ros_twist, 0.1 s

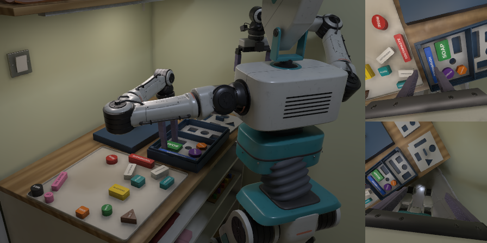R 367 -61 1094, 0 0 -100, 0 -100 0, 128. L 266 334 899, -7 -7 -100, 56 -83 2, 54. Base. Camera -824 678 1523, 85 -31 -42, -33 -94 2

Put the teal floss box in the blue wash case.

right_twist: {linear: {x: 0.000, y: 0.000, z: 0.000}, angular: {x: 0.00, y: 0.00, z: 0.00}}
right_gripper: {position: 0.128}
left_twist: {linear: {x: -0.100, y: 0.131, z: -0.018}, angular: {x: -0.06, y: 0.08, z: 0.08}}
left_gripper: {position: 0.054}
cmd_vel: {linear: {x: 0.000, y: 0.000}, angular: {z: 0.00}}
